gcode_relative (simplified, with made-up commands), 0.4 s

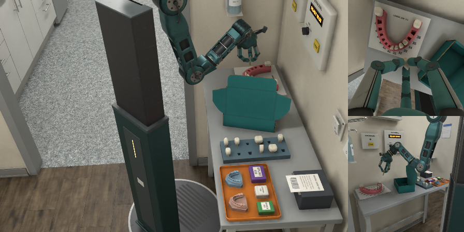R 486 -61 205, 28 -2 -96, -78 -59 -22, 9, tips 0 -12 151, 11 6 152, -12 7 152. Base. Camera -744 -1003 1135, 48 61 -63, 74 -67 -7

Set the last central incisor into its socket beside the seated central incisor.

G91 G1 X50.2 Y55.6 Z-55.3 A-7.5 B8.6 C15.1 S0.0
